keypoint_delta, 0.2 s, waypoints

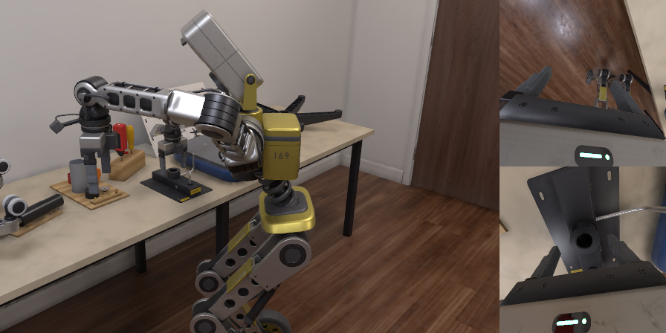R -283 789 1897, -1 100 2, 68 -1 73, 89. L -341 496 1122, 0 100 0, -3 0 100, 110. Base. Camera 1528, 1 38 93, 100 -2 0

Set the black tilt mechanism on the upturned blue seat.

R500502500501499499501500499 L500500500
